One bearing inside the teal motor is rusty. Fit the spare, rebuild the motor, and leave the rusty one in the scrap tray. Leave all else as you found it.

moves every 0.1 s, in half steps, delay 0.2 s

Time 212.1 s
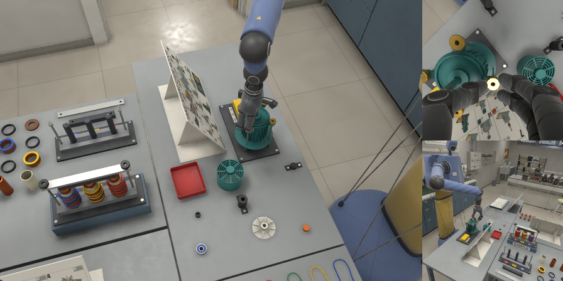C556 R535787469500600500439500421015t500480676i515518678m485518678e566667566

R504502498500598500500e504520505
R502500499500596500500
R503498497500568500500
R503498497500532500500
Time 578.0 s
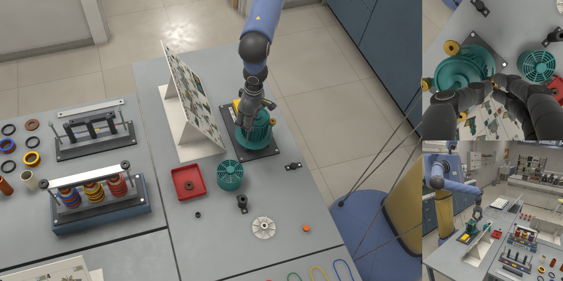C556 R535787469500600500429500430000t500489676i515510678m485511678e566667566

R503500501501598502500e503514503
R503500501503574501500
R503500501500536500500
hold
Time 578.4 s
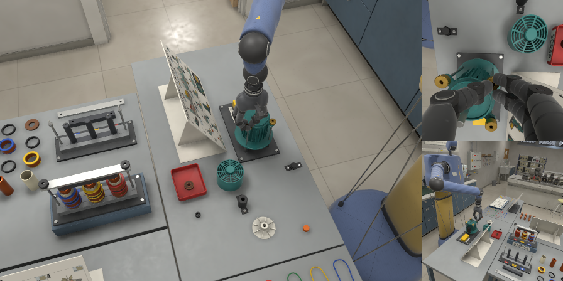C556 R535787469500600500400500492000t500489676i515509678m485511678e566670566

hold
R503498501503496501500t500508496i500493497e496490495
R502498499503492501500t500504497i500497498m500496498e496482495
R502496499500478500500t500497500i500503500m500502500e496474495
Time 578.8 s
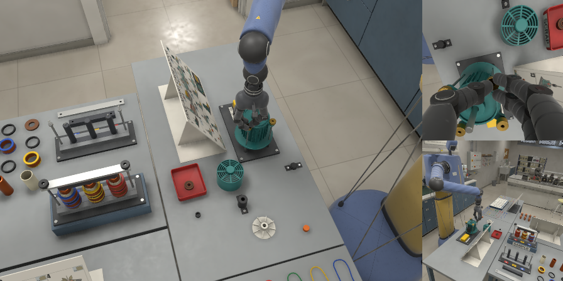C556 R535787469500600499400500501000t500489676i515509678m485511678e566669566

R503496501500462500500t500493501i500507500m500506500
R503494501500436500500t500493502i500508501m500507501e496482495
R502494499501414502500t500492502i500506501
R503496497500402500500t500497500i500502500
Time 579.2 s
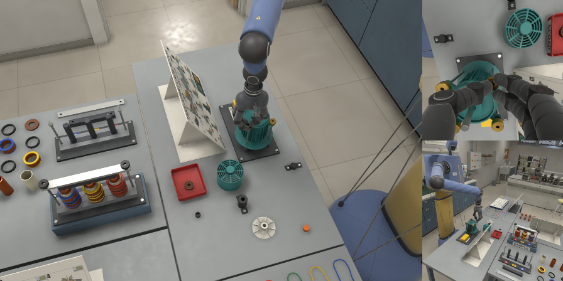C556 R535787469500600500402500481005t500486676i515513677m485513678e566665566

R503496497500400500500m500501500e497486497
R501496497500400500500t500501500
R502496499500400500500t500501500
R504498500500402500500e499490498
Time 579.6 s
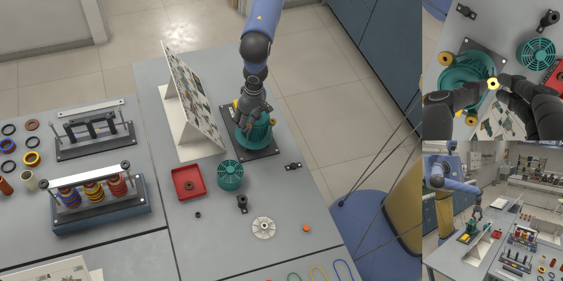C556 R535787469500600500437500422013t500481677i515516678m485517678e565661564

R502498499500402500500
R501496497500402500500e497486493
R504498498500402500500
R504496498500404500500e497484497
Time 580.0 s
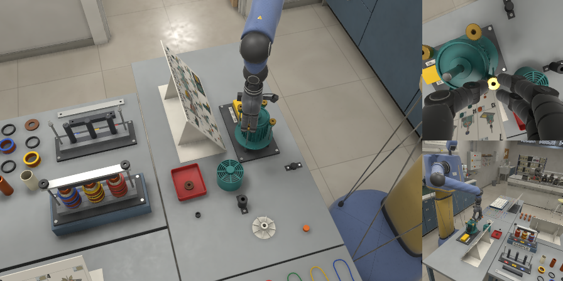C556 R535787469500600500504500400012t500482677i515516678m485517678e564658563

R504494498500408500500e499496498
R503496497500406500500
R504502498500404500500
R501494497498402501500e499484498
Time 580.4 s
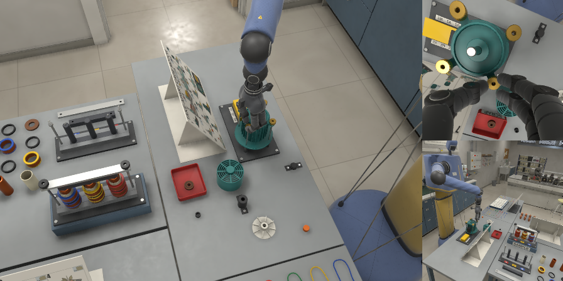C556 R535787469500600500567500426012t500482677i515516678m485517678e564657563

R504498498500400500500
R504496498500400500500
R504498498500402500500e498484496
R502496499500404500500
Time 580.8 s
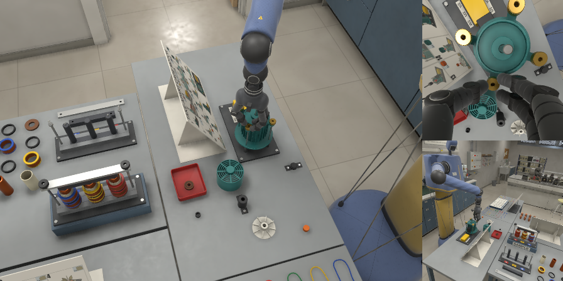C556 R535787469500600500599500488012t500482677i515516678m485517678e564654561

R502496499500402500500
R504498498500400500500e498486496
R503498497498400501500
R501496497500402500500e498480494
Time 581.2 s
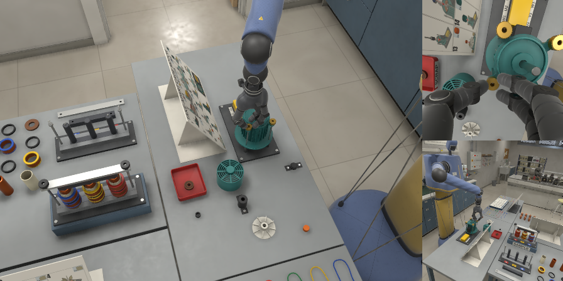C556 R535787469500600500583500556012t500482677i515516678m485517678e563650560

R502496499500402500500
R504496498500402500500e497478488
R504498498500402500500
R502496499500400500500
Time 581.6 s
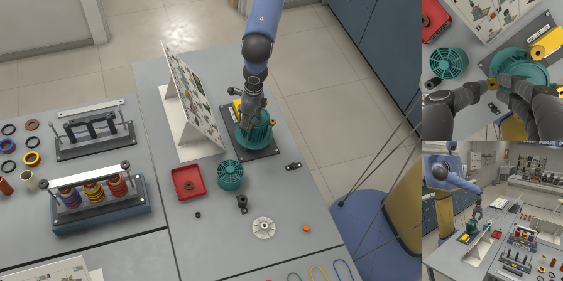C556 R535787469500600500526500597012t500482677i515516678m485517678e562645557

R502498499500400500500e498484494
R502498499500402500500
R503498497500400500500e496478484
R504500498500400500500
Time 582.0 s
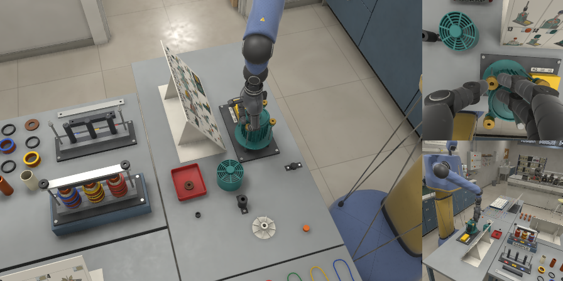C556 R535787469500600500456500590012t500482677i515516678m485517678e562641555

R502498499500426500500
R502498499500466500500
R504498498
hold
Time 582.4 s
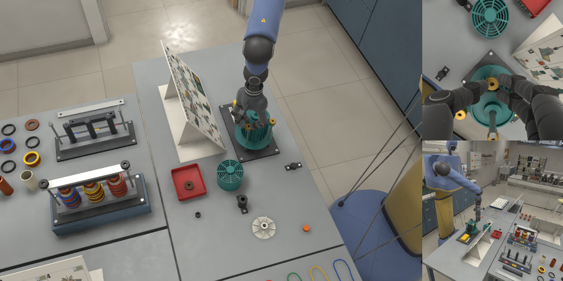C556 R535788469500600500413499550012t500482677i515516678m485517678e561638553

Rt500501500m500499500
Rt500505500i500496500m500495500
Re501514508
Rt500502500i500496500m500495500e502526516
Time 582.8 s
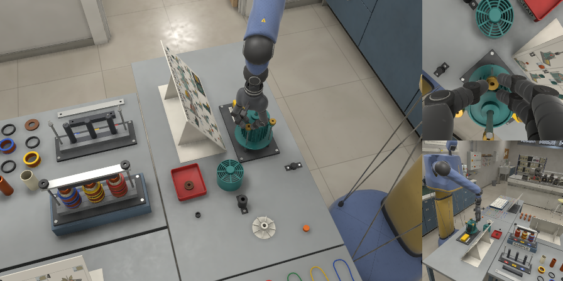C556 R535788469500600500413500549010t500483677i515516678m485516678e561638553

R502498499500504500500t500499500i500496501m500494500
R502498499500514500500i500496501m500495500e505538524
R502498499500528500500i500495500m500495500e508552531
R503498501500554500500t500503499i500498499m500498499
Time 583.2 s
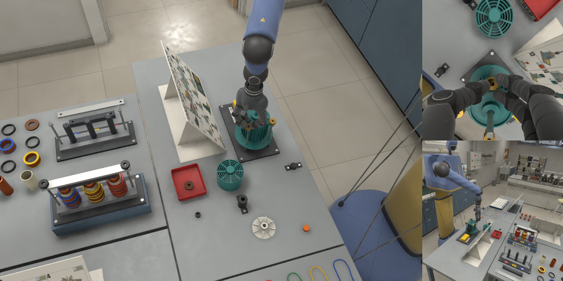C556 R535787469500600500415500552004t500484677i515511679m485510679e562642556

R503498497500578500500t500508498i500496498m500496498
R503498497500592500500t500512496i500494497m500493497
R503498497500598500500t500511496i500493497m500491496e503522507
R504500498503600501500
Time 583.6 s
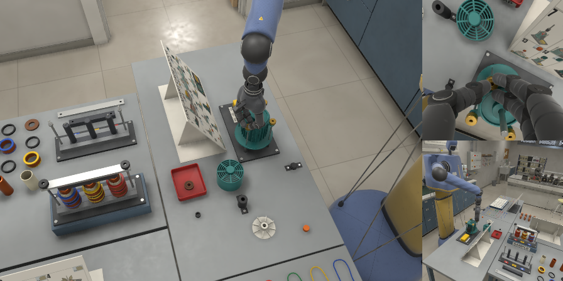C556 R535787469500600500451501587000t500488676i515509678m485509679e563650560

R503500497503600501500
R503500497500598500500
R502500499500598500500e505518511
R502500499500598500500
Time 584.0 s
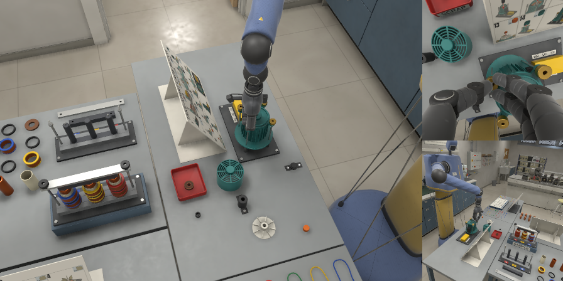C556 R535787469500600500521500598000t500488676i515509678m485510679e564654562

R501500497501598502500
R501500497501596502500
R501500497502594499500e499510498
R501500497500592500500e498496496
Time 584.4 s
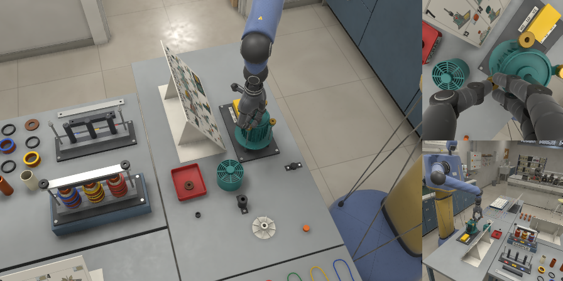C556 R535787469500600500579500561000t500488676i515509678m485510679e564658563

R501500497500594500500
R502500499500598500500
R502500499503600501500
R500500500503598501500e502518504
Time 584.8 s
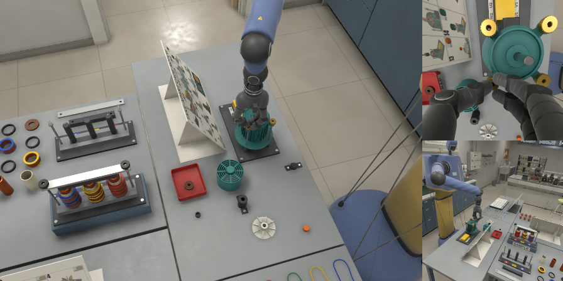C556 R535787469500600500600500496000t500489676i515509678m485510679e565659564

R500500500500598500500
R500500500500598500500e503514507
R500500500501600502500
R502500499503600501500
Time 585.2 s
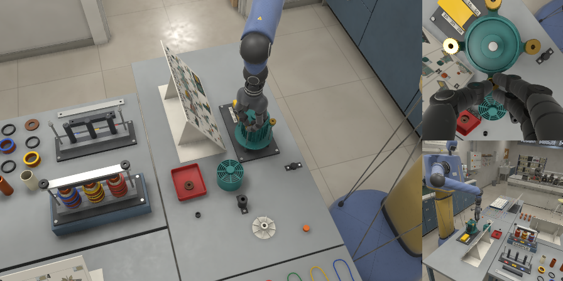C556 R535788469500600500573499432000t500489676i515509678m485510679e565662564

R500500500500598500500
R500500500500598500500
R501500502501600502500e501510502
R500500500503598501500
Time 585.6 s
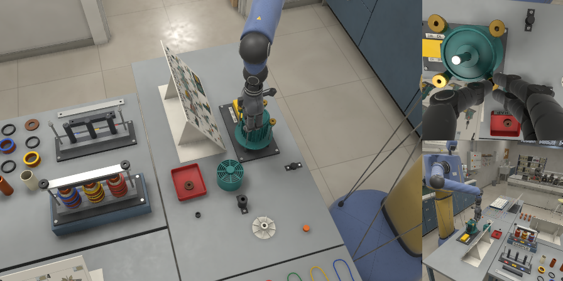C556 R535788469500600499510499401000t500489676i515509678m485510679e566666566

R500500500502598499500
R501500502500600500500
R503500501501600502500e504512505
R503500501503600501500
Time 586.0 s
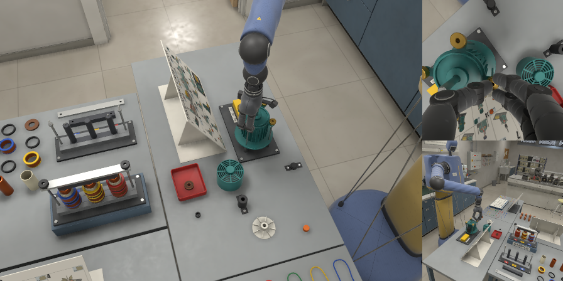C556 R535788469500600500443500418000t500489676i515509678m485510679e566669566

R502500499502598499500
R503500501500600500500e504516505
R503500501501586502500
R503500501501552502500
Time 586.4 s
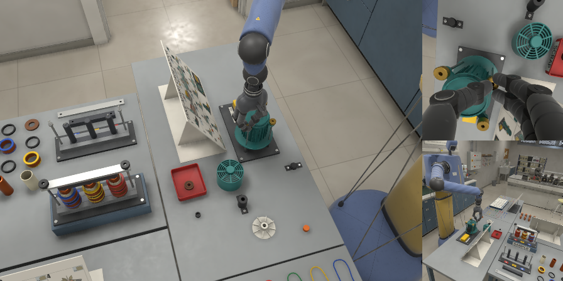C556 R535788469500600500403500476000t500489676i515509678m485510679e567671566

hold
hold
R503498501500496500500e500494500
R503498501500492500500t500506497i500495497m500493496e496480495
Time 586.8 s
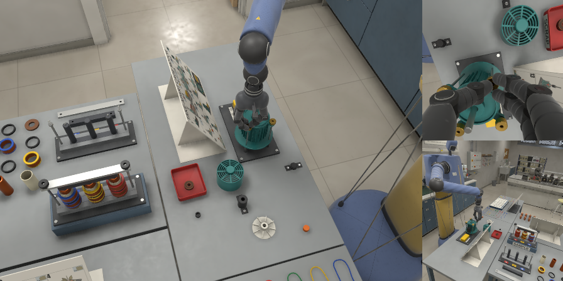C556 R535788469500600500400500499000t500489676i515509678m485510679e567671567

R503496501500478500500t500500499i500501499m500499498e496474495
R503496501500462500500t500495500i500507500m500506499
R502494499501436502500t500493501i500507500m500507500e495482493
R504496498501412502500i500507501
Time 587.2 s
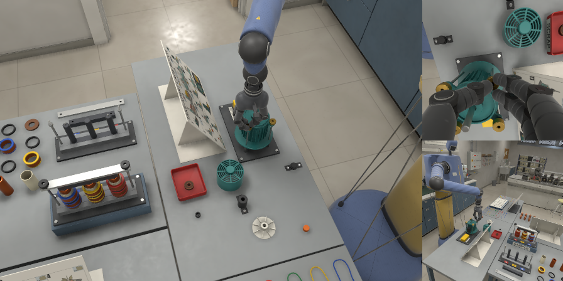C556 R535787469500600499401500485000t500488675i515511677m485510677e566667566

R503494497500402500500
R504496498500400500500i500501500e496486495
R504498498500402500500
R501496497500400500500
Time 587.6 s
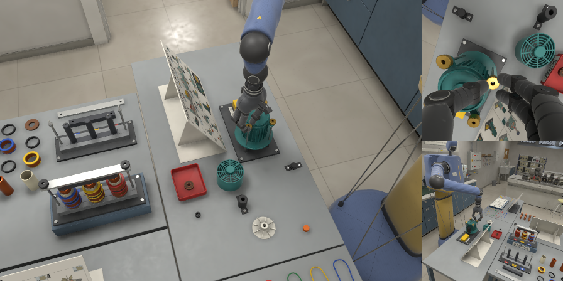C556 R535787469500600500431500427012t500482677i515517678m485517678e566664565

R502498499500400500500e497488499
R502496499500402500500
R504496498500402500500
R504498498500402500500e497488493
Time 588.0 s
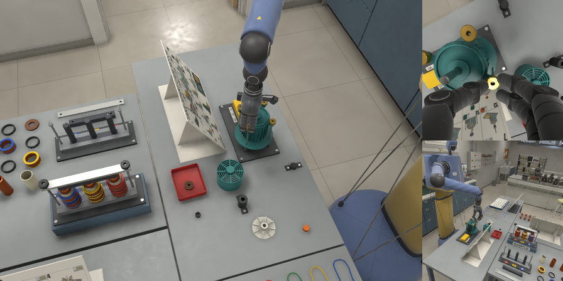C556 R535787469500600500497500400012t500482677i515517678m485517678e565660564

R501496497500402500500
R502496499500402500500e497484493
R504496498500406500500
R504496498500406500500e500500500
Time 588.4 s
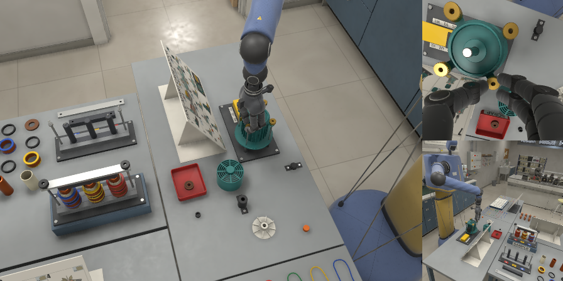C556 R535787469500600500563500422012t500482677i515517678m485517678e564657563

R504498498498406501500
R504498498498404501500
R502496499500402500500e497488493
R503496497500402500500
